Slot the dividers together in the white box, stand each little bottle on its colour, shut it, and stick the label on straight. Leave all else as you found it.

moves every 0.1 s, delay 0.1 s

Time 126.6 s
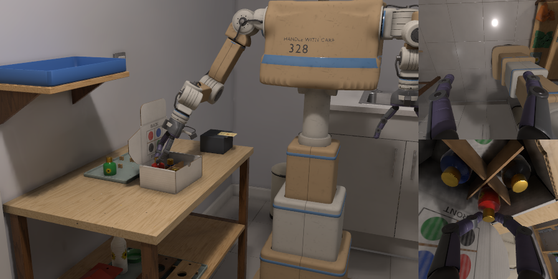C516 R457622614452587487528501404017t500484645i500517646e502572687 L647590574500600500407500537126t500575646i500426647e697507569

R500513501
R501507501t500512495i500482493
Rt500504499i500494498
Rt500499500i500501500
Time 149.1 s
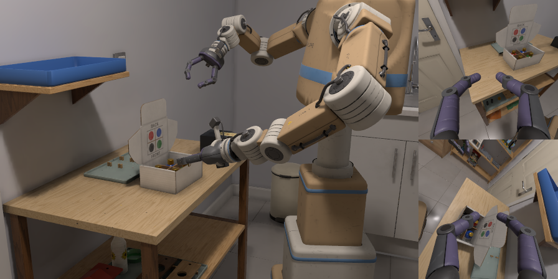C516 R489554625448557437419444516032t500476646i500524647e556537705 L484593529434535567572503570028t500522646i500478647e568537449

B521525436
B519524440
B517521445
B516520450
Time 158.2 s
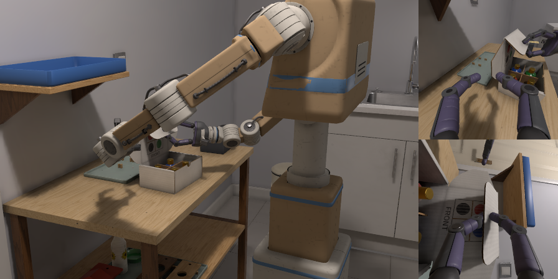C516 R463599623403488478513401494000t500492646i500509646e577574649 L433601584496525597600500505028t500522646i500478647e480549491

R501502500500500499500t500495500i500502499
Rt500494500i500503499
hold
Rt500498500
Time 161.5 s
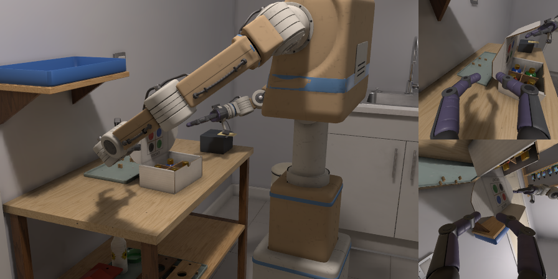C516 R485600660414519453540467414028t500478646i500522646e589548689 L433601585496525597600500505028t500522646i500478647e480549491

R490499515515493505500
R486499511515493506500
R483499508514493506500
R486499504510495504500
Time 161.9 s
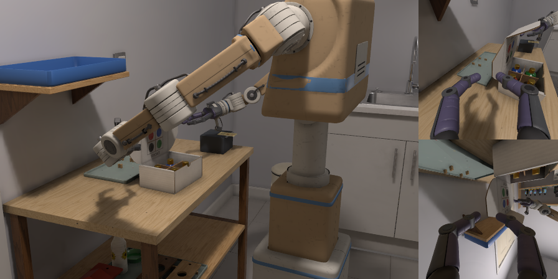C516 R479601666418523448551491415028t500478646i500522646e582546688 L433601585496525597600500505028t500522646i500478647e480549491

R491498502507497503500
R496498500
hold
hold
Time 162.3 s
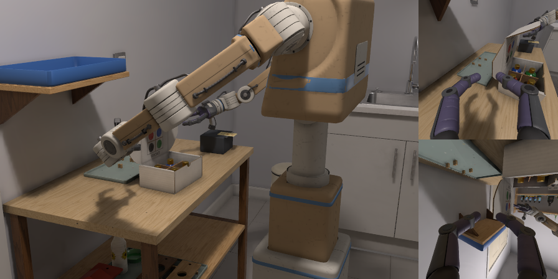C516 R475601668419525447555500417028t500478646i500522646e576546686 L433601585496525597600500504028t500522646i500478647e480549491

hold
hold
hold
R501500498
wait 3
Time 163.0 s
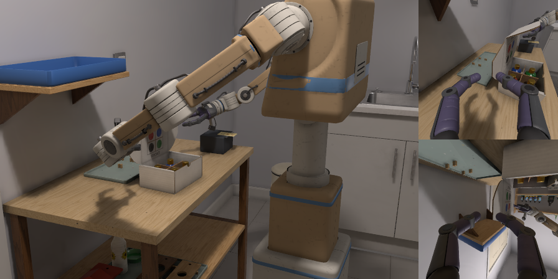C516 R475601667419525447555500416028t500478646i500522646e576546685 L433601585496525597600500504028t500522646i500478647e480549491

R500498497 L502498503500501500500
R498498494 L504498507
R496497490 L505498511500501500500
R495497488501500499500 L506498514500502500500
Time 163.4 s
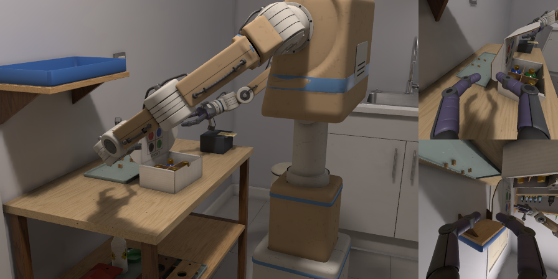C516 R474601666419525447555500416028t500478646i500522646e576546685 L434601587497525597600500503028t500522646i500478647e480549492

R494498487 L506498516499502500500
R495498487 L506498516499502500500
R496497490 L505497512
R497497493500501500500 L504497508500501500500
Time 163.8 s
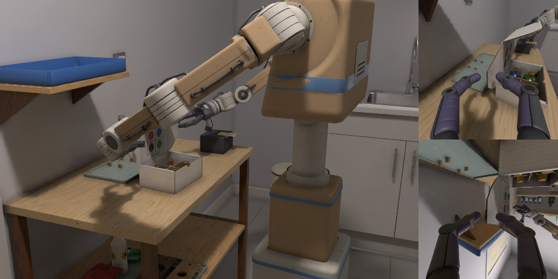C516 R472601661419526447555500416028t500478646i500522646e574545685 L436601594500526597600500500028t500522646i500478647e479549498

R499497495 L503498505
R501498498
L502498499
Rt500506500i500496501 Lt500495500i500505500
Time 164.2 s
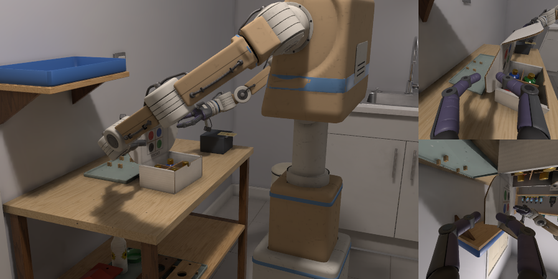C516 R471601659419526448554500416028t500478646i500522646e574545684 L436601596500526597600500500028t500522646i500478647e479549500

hold
Rt500506500i500495500 Lt500495500i500505500
Rt500506500i500494500 Lt500495500i500505500
Rt500506500i500494500 Lt500496500i500505500
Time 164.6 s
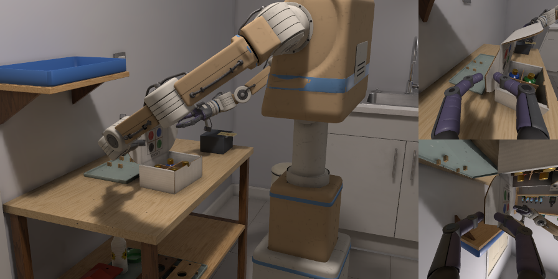C516 R471601659419526448554500416017t500484646i500518647e574545684 L436601596500526597600500500017t500517646i500483647e479549499

Rt500506500i500494500 Lt500495500i500505500
Rt500506500i500494500 Lt500495500i500505500
Rt500506500i500494500 Lt500495500i500505500
Rt500501500i500497500 Lt500495500i500505500
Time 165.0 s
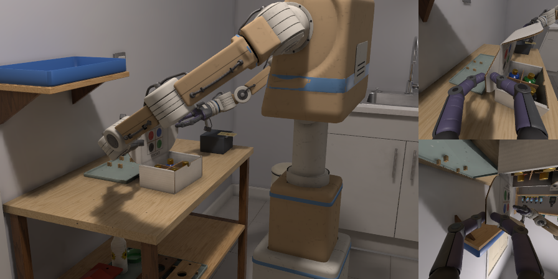C516 R471601659419526448554500416003t500491647i500511647e574545684 L436601596500526597600500500005t500511646i500489647e479549499

Rt500508495i500488494 Lt500501500i500505500
Rt500516491i500477487 Lt500493497i500511495
Rt500522487i500470481 Lt500485492i500522487
Ri500471482 Lt500478488i500528482
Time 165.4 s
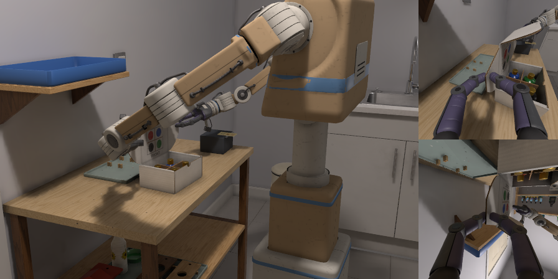C516 R471601659419526447554500416000t500493646i500509646e573546684 L436601596500526597600500500000t500509646i500493647e479549499

Rt500520489
Li500528483
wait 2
R504498498 L504498497
R507498496 L508498496500498501500
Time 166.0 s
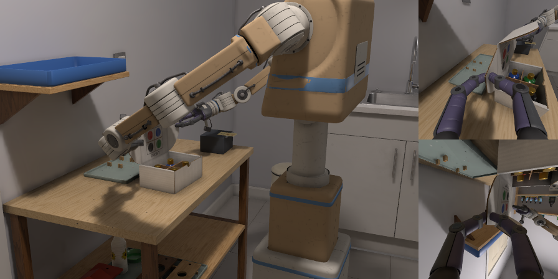C516 R471601659419526447555500416000t500494645i500509646e573546684 L437601596501526597600500499000t500507645i500493646e479549500

R510498492500505500500e507498505 L514499495500494501500
R512498489500510501500 L518499496500490500500e509506475
R512498485500514501500 L520498498500486500500
R511498481500517500500 L521498501501483500500
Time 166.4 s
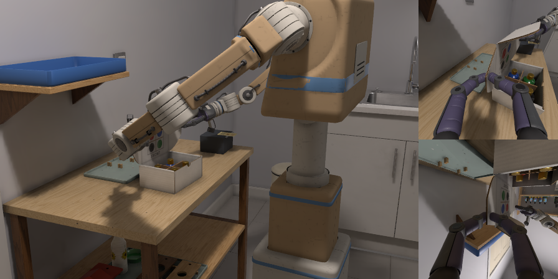C516 R474601657415526454548500412000t500494645i500508646e578545687 L441601594492526596600500508000t500507645i500493646e481551490

R509498477500518500500 L523498505501482500500
R507499475500518501500 L525498508501482500500
R504499473500517501500 L525499511501482500500
R503501472499517501500 L525501513501483500500
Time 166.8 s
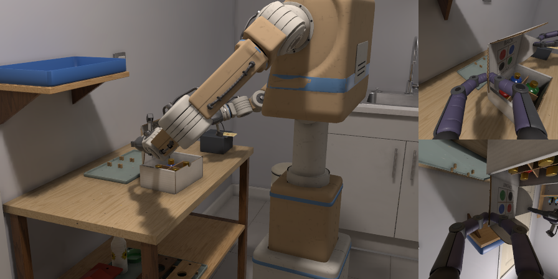C516 R478601649406526478523501403000t500495645i500508646e584550686 L449601595467526591594500534000t500507645i500494645e489558483

R502503473499514501500 L524503513501486500500
R503506474500510501500t500516491i500470482 L523506512502490501500i500526485
R506509480500505502500 L521509508502495501500
R510513485500501503500 L519513502502499501500
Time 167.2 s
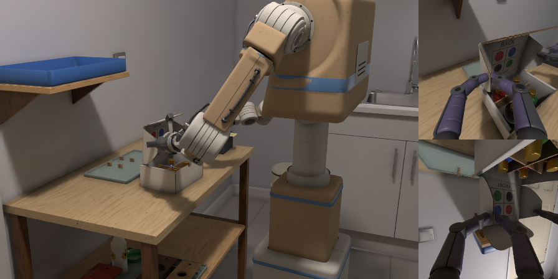C516 R479603639403525498502500400000t500497644i500510647e582560676 L458602599448524582584500554000t500508646i500494645e500568489

R513516488500499503500 L517516498502502502500e508506503
R512518491500498502500t500514493i500468480 L515518497502504502500
R511519493500497502500e501507491 L512518497
R510519493500497502500 L511519496502503501500
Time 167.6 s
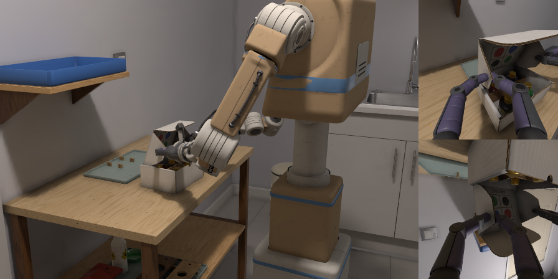C516 R484609635402521499501500400000t500497643i500510647e585566670 L464609598447521582584500554000t500508646i500493645e505571490

R507517494500497502500 L508516497
R505512495i500467479 L506511498501503501500
R503507496500498500500 L504507498
Lt500478487i500526486
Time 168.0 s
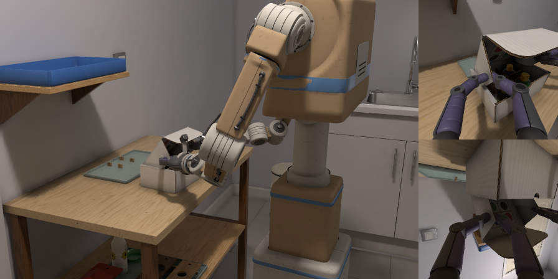C516 R487615634402517497503500400000t500497643i500510647e585569666 L467616596448517584585500553000t500509646i500494645e508573491

hold
Rt500513494
Lt500483491i500520490
Lt500494497i500507497
Lt500501500i500499500
Lt500503500i500497500
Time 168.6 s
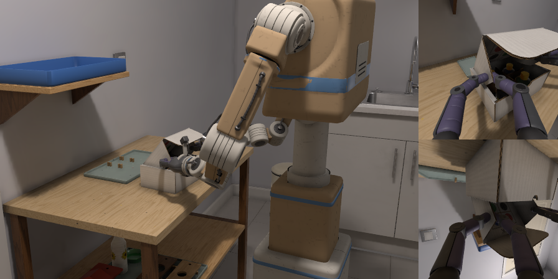C516 R487616634402517496504500400000t500497643i500510647e586569666 L467616596448517584585500552000t500510647i500494645e509574491

Ri500467478 Lt500505500i500495500
Lt500507500i500492501
Lt500504499i500492501
Rt500512495i500466477 Li500496501
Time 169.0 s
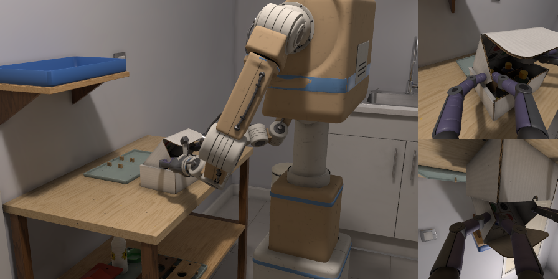C516 R487616634402517496504500400000t500497643i500510647e586569666 L467617596449518584586500551011t500515647i500488645e508573491

L501498500
L503498499
L506498497
L510498492499500500500
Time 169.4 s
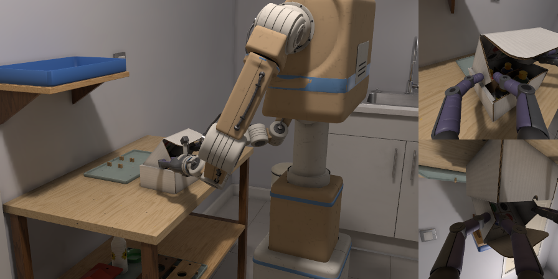C516 R487616634402517496504500400000t500497644i500510647e586569666 L468616596450518585586500551016t500517646i500484646e508573490

L511495486498501500500t500496500i500504500
L504491480495503500500
L493487478492504499500t500496500i500505500
L482485485488506499500t500499500i500502499
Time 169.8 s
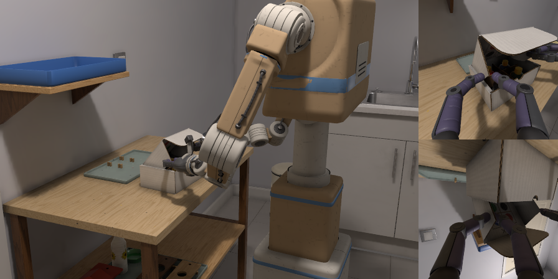C516 R487616634402517496504500400000t500497644i500510647e586569666 L471615590451521585587502550011t500514646i500487646e508571483

L474486495486508499500t500492497i500512495e463469489
L471488508485509499500t500497499i500505498
Rt500511495i500466476 L471489518484510499500t500492497i500513495
L472490523484510499500t500503502i500495503
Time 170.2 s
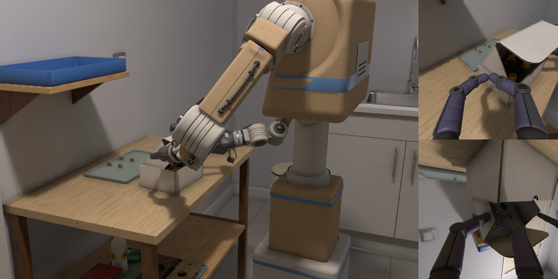C516 R487616634402518496504500400000t500497644i500510647e586569666 L461610588461538583592510539000t500509644i500494644e494560479

L473490524484509499500t500500501i500499501
L473491525484509499500t500503501i500496502
L475492524484509499500t500501500i500497501
L481492527486508499500
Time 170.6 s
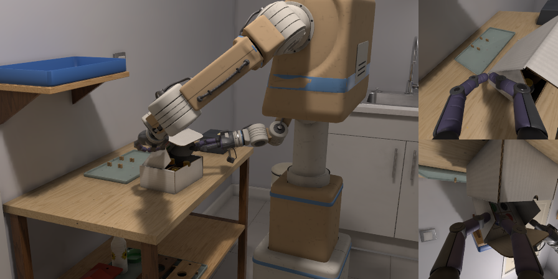C516 R487616634402518496504500400000t500497644i500510647e586569666 L448607599472557577596516523000t500510645i500493645e481550492

Rt500510496i500465475 L492494530489506499500t500500501e487479550
L506497534493504499500
L517499537496501500500
L523502533
